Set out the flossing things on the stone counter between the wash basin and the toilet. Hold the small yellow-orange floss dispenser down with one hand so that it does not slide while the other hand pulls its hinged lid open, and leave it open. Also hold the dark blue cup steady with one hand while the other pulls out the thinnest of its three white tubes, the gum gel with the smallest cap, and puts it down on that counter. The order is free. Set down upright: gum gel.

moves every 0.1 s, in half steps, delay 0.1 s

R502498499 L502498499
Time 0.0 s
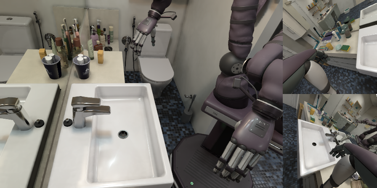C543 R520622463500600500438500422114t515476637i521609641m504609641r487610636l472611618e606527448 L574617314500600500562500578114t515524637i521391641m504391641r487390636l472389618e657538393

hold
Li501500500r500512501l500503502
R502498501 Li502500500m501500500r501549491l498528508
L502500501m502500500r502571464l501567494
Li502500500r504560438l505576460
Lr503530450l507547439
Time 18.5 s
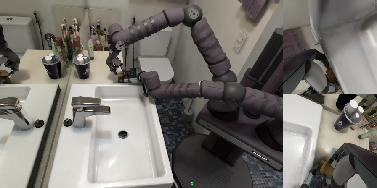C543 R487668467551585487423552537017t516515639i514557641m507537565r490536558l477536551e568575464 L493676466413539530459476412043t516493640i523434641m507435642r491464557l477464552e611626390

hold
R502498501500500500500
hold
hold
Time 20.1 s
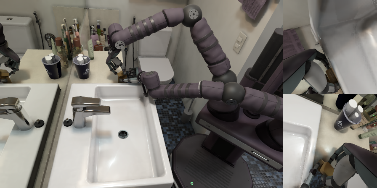C543 R487668467552584486424553537025t515511640i514563641m507537566r490536558l477535552e568575464 L493676467413539531458477412043t515493640i523434641m507435642r491464557l477464552e611626390

Rt500492500i501519499m500498510r501498506l500498505
Rt500498500i501509500m500498509r500499507l500498506
Rt500504500m500499507r500498506l500499506
Rr500498505l501499505
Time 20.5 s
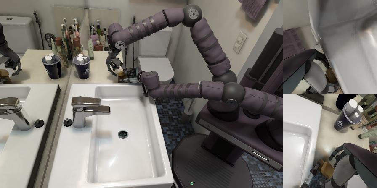C543 R487668467552585486424553537039t515503640i515580641m507534577r491534567l477533559e568575464 L493676467413539531458477412043t514492640i523434641m507435642r491464557l477464552e611626390

Ri500499500m500501502
Rr500500502l500499501
R502494501504508501500
R506488502511524505500
R508478500516544508500
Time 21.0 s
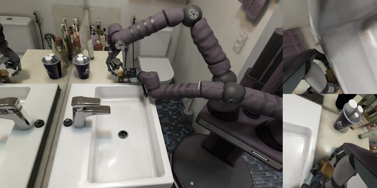C543 R487668467551585486424552540037t515505640i515579641m507535579r491532570l478532562e568574463 L493676467413539531458477412043t514493640i523434641m507435642r491464557l477464552e611626390

R506468502522560512500
R506464502524568512500
R506466502526570513500
R510472501526572513500
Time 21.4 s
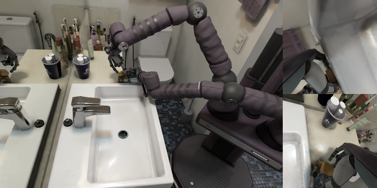C543 R488663467539590481441540570037t515505640i515579641m507535579r491532570l478531562e571569457 L493676467413539531458477412043t514493640i523434641m507435642r491464557l477464552e611627390

R512478501528572513500
R512484501528572513500
R515492500528570513500e495502495
R515500498525570515500 Lt503462491
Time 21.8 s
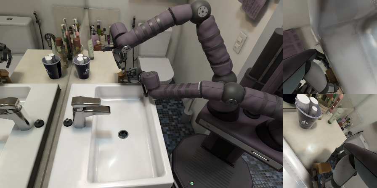C543 R489660467523596482476523594037t515505640i515579641m507535579r491532570l478531562e572567453 L493676467413539531458477412043t514493640i523434641m507435642r491464557l477464552e611627390

R515508498525570515500
R513516497525570515500
R511522499524564512500
R509524496520556509500
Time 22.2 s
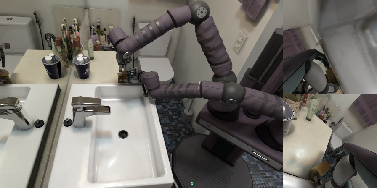C543 R490662467509599491517508598037t515505640i515579641m507535579r491532570l478531562e569569453 L493676467413539531458477412043t514493640i523434641m507435641r491464557l477464552e611627390

R507522498514544508500
R505516497511532507500 Li499519494
hold
R502504499
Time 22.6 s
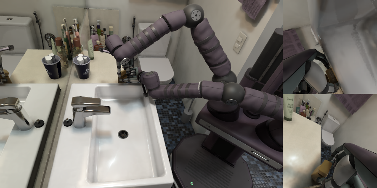C543 R491666467502600499542500591037t515505640i515579641m507535579r491532570l478531562e565572452 L493676467413539531458477412043t514493640i524434641m507435641r491464557l477464552e611627390

hold
hold
R500498500500500500500
hold
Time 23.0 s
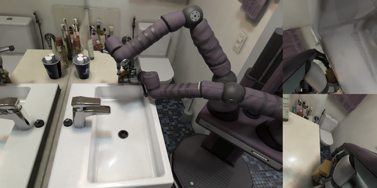C543 R491666467502600499543500590037t515505640i515579641m507535579r491532570l478531562e565572452 L493676467413539531458477412043t514493640i525434641m507435642r491464557l477464552e611627390

hold
Rt500504500i500495500 Lt503467493i498515495m498520491
Lt503470494i498514496m498518492
Ri500495500 Lt503473495i498513496
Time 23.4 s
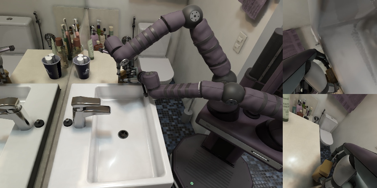C543 R490666467502600499543500590033t515508640i515576641m507535579r491532570l478531562e565573452 L493676467413539531458477412043t515493640i524434641m506435641r491464557l477464552e611627390

Ri500495500 Lt503475496m500517493
Rt500501500i500495500 Lt502476496i499512496m500516493
Rt500502500i500495500 Lt501477497i499512497
Rt500503500i500495500 Lm500515494
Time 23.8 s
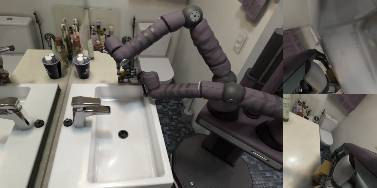C543 R490666467502600499543500590029t515509640i515570641m507535579r491532570l478531562e565573452 L493676466413540531458477412044t516493640i524434641m506436641r491464557l477464552e611627390

Rt501505500i501494499r500500499 Lt501478496i499511497
Rt501513498i501487496m500500496r500500496l500501497 Lm500514494
Rt502520497i502481493
R500496500t501519497m500500496r500500496l500501497
R497492503t501521497i502480494m500500496r500501496l500501497
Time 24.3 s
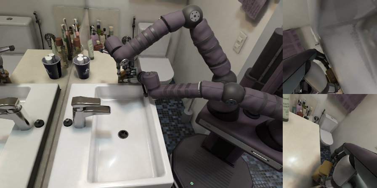C543 R490666467502600499543500590027t515511639i515568640m507535576r491532567l477532560e565573452 L493676466413540531458477412044t516493640i524434641m506436641r491464557l477464552e611627390

R490488506m500500496l500501497 Lt500479497
R483486510m500500496r500501497l500501497
R478488513m500500496r500501497l500501497
R476492512
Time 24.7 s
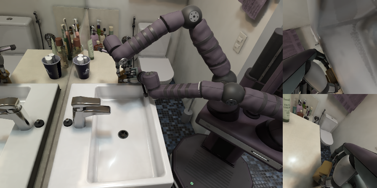C543 R488665468502600499543500590026t515511639i515569641m507535571r491534563l477534556e563574453 L493676466413540531458477412044t516494640i524434641m506436641r491464557l477464552e611627390

R477502510m500501496r500501497l500501497e479524511
R477506510
R480508511m500501498r500501497l500501498 Lt498478497m500513495
R483510508i502479493m500501499r500502498
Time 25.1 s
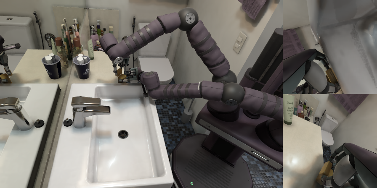C543 R484665470503600498543500590026t514512639i515569641m507536567r491535559l477535553e560578454 L492676466413539530458477412044t517494640i523434641m506436641r491464557l477464552e611627390

R488510507 L508508500
R492510506 L508506500
R495506503 L508504500t497478497
R500500500 L508500500
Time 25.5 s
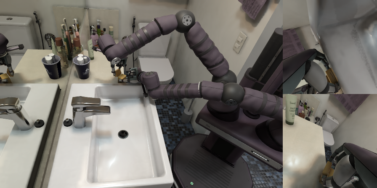C543 R482667471503600498543500590027t514512639i514569641m507537566r491537557l477535552e558579455 L492676466413540530458477412044t517494640i523434641m506436642r491464557l477464552e611627390

R502496499
L508500500
R502496501 L508500500t496479496
hold
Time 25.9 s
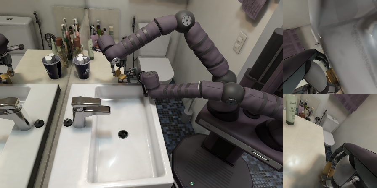C543 R482667471502600498543500590027t514512639i514569641m507537566r491537557l477535552e559579454 L492676466413540530458477412044t517494640i523434641m506436642r491464557l477464552e611627390

hold
R502498501
L504498499500500500500t495479497i500511497
hold
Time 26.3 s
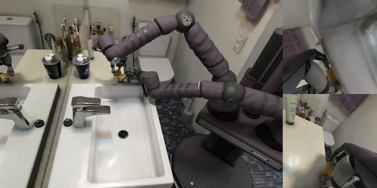C543 R482667471502600498543500590027t514512639i515569641m507537566r491537557l477535552e559579454 L492676466413540530458477412044t517493640i524433641m506436642r491464557l477464552e611627390

hold
hold
L504498499500500500500
hold
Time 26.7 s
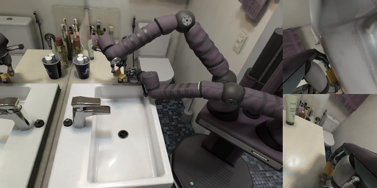C543 R482667471502600498543500590027t514512639i515569641m507537566r491537557l477535552e559579454 L492676466414540530459478412044t516493640i524433641m506436642r491464557l477464552e611627390

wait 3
Lt497488499i499506499m500508497
Lt500499500i500501500m500501500
Lt500502500i500498500m500498500
Lt500504500i500496500m500496500
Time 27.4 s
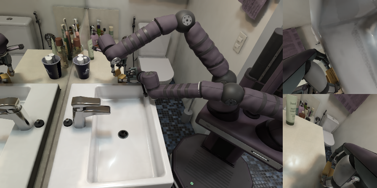C543 R482667471502600498543501590027t514512639i515569641m507537566r491537557l477535552e559579454 L492676466414540531459478412046t517495640i524433641m507435642r491464557l477464552e611627390

Lt499508499i500488499m500487499r500501502l500501502
Lt499509499i500486499m500483498r500502506l501503506
Lt499502499i500491499m500488498r500502506l501504507
Lt499495500m500496499r500502507l501503507
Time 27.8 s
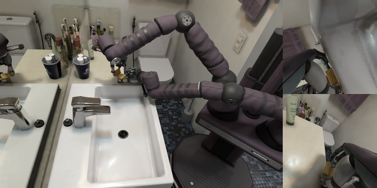C543 R482667471502600499543500590027t515511639i515569640m507537566r491537557l477535552e559579454 L492676466414540530458477412069t516503640i524420641m507420641r491465561l477466556e611627390

L514492495r500502506
L532482488498500501500r500502506l500500503e502434461
L555468481i499501500e506402431
R501494504500496500500 L574456478498500499500t500499500
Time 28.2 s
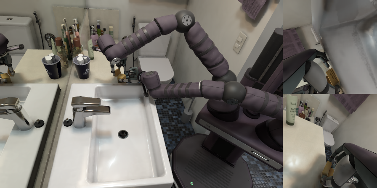C543 R482667471502600499543500590027t515511639i515569640m507537566r491537557l477535552e559579454 L495675465413540530459477412064t515498640i524419640m507419640r491468569l478468562e612617384

R493486511500490500500 L585446477
R475478531500480500500 L580446477
R455472552500472500500 L569454481
R440474573500470500500 L547472487498500499500
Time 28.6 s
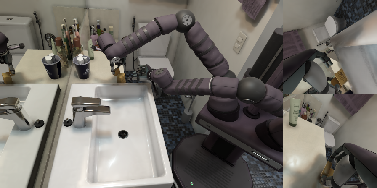C543 R479665474503600499536500593027t515511639i515569640m507537566r491537557l477535552e558580455 L508666460413540530459476412062t515497640i523420640m507419640r491468570l478468562e615602368

R428480585500470500500 L526486494
R429486591500472500500e466556526
R430492595501474502500
R431496598501474502500
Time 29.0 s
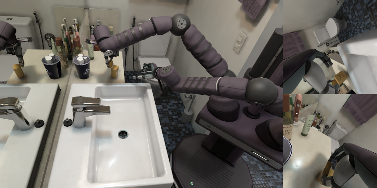C543 R466662489504600499518500598027t515511639i515569640m507537566r491537557l477535552e553588459 L512663459413540529459476412062t515497640i523420640m507419640r491468570l478468562e616600365

R433500598501474502500
R438504595499474502500
R445508591499474502500
R455514579501474502500
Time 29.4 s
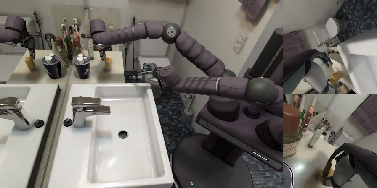C543 R455662507504600499503501600027t515511639i515569640m507537566r491537557l477535552e545603461 L512663459413541529459476412062t515497640i523420640m507419640r491468570l478468562e616600365

R464518565501476502500
R475520547501478502500
R486518531501480502500
R494512517501486502500
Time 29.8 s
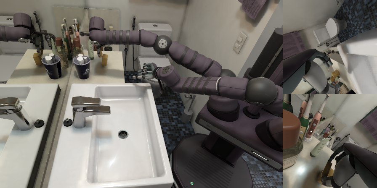C543 R448666518504600500488501599027t515511639i515569640m507537566r491537557l477535552e541616460 L512663459413541529459476412062t515497640i523420640m507419640r491468570l478468562e616600365

hold
hold
hold
hold
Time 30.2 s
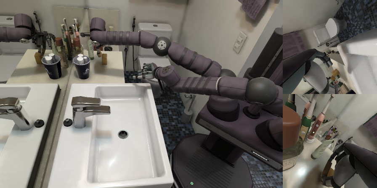C543 R447667519503600500484500599027t515511639i515569640m507537566r491537557l477535552e541616461 L512663459413541529459476412062t515497640i523420640m507419640r491468570l478468562e616600365

hold
hold
L504500501
hold
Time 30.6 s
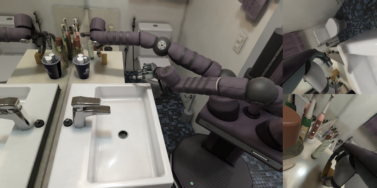C543 R447667519503600500484500599027t515511639i515569640m507537566r491537557l477535552e541616461 L512663459413541529459476412062t515497640i523420640m507419640r491468570l478468562e616600365

hold
L504498501
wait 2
Rt501510499i501489497
Rt500499500i500499500
Rt500498500i500502500
Rt500496500i500504500
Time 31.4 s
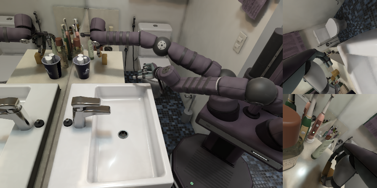C543 R447667520503600500484500599029t515510640i515570641m507537566r491537557l477535552e541616461 L512663459413541529459476412062t515497640i523420640m507419640r491468570l478468562e615600365

Rt500492500i500510500m500499503r500498503l500499503
Rt500492500i500510500m500499507r500498506l500498505
Rt500497500i500506500m500499507r500498506l500498505
Rt500501500m500500508r500499507l500499506
